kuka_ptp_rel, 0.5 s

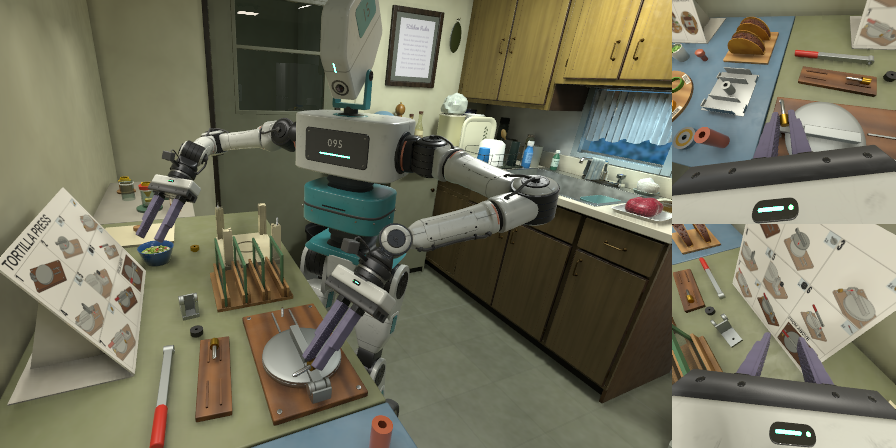R joints 24 78 -28 126 -125 56 37, 515 -326 995, 69 14 -71, 19 -98 0, 50. L joints 82 63 -100 111 -135 41 52, 583 243 933, 67 -21 -71, -31 -95 0, 17. Torso joints 394. Base. Camera 1017 520 1398, -80 -46 -37, -52 85 5

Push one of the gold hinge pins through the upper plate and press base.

R: PTP_REL {A1 0.00, A2 -0.08, A3 -0.04, A4 -0.08, A5 -0.04, A6 0.00, A7 -0.05}
L: PTP_REL {A1 4.73, A2 13.63, A3 -10.20, A4 -2.98, A5 39.58, A6 -16.17, A7 -55.31}
L: GRIP(0.0)
